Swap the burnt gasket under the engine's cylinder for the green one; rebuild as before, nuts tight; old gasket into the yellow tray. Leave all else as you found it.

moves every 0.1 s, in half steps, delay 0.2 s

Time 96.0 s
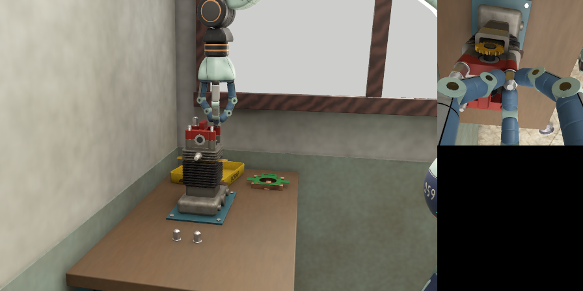C515 R498545497500600500584500446014t500485647i514507647m487507646e570443469

Ri501501500
R499498501500502500500t500499500
R500496500500514500500
R500494500500534500500m499501500
R500490500500568500500
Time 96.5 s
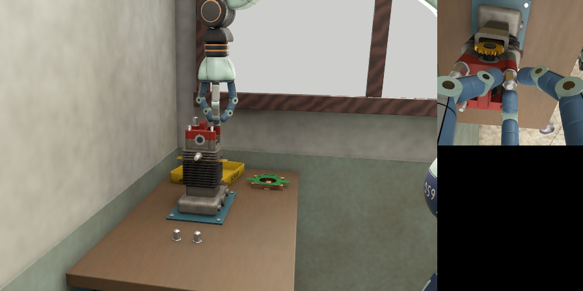C515 R498544497500600500583500444019t500483646i515508647m485508646e570443469

R500488500500598500500
R500494500501608499500
R500498500503612500500
R500500500501612501500
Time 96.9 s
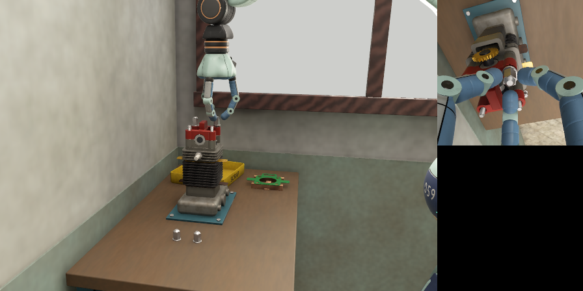C515 R498542497500600500539500408020t500482646i515508647m484509646e571442469

R500500500500612500500
R500500500500614500500
R500500500501614501500
R500500500501612501500
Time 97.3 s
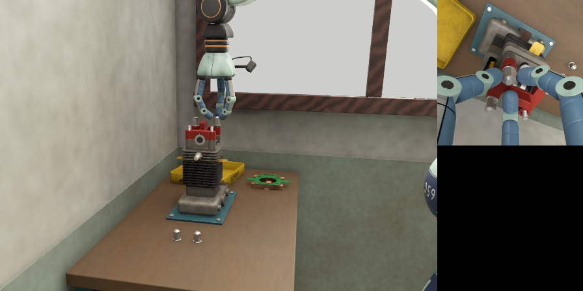C515 R498542497500600500456500410020t500482646i515508647m484509646e571442469

R500502500500614500500
R500504500500614500500
R500506500501614499500
R500510500501614499500
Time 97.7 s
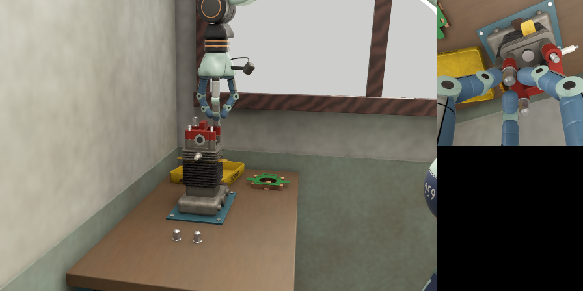C515 R498543497500600500403500475020t500482646i515508647m484509646e571442469

R500512500501604501500
R500508500501564501500
hold
R500500500500504500500i500502500
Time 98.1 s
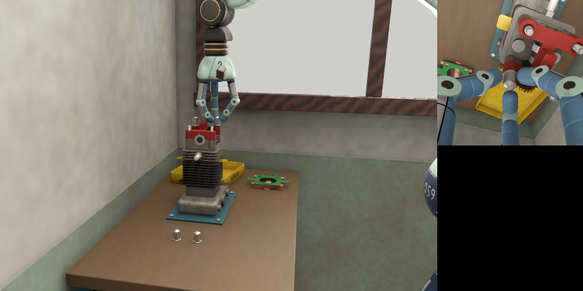C515 R498545497500600500414500551020t500482646i515508646m484509646e570443469

hold
hold
Rt500505500i496499500m504498500
hold
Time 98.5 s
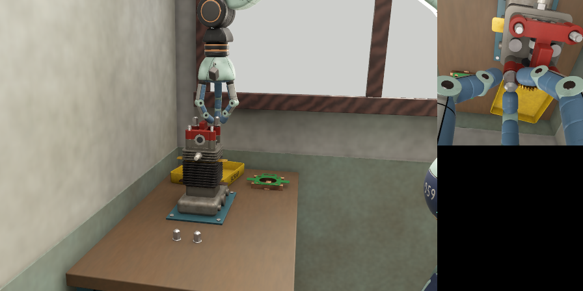C515 R498545497500600500416500555019t500482646i515508646m484509646e570443469

Rt500505500m504498500
Rt500505500i496498500m504497500
Rt500503500i496498500m499500500
Rt500503498i497498498m504498498
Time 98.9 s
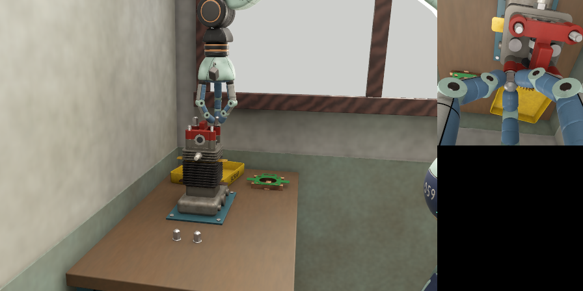C515 R498545497500600500416500555011t500488647i512507647m488507647e570443469

Rt500507496i491494494m510494494
Rt500509495i489493493m513493493
R500500500500498500500i490494494m511493494
R500500500500486500500t500508496
R500500500500466500500
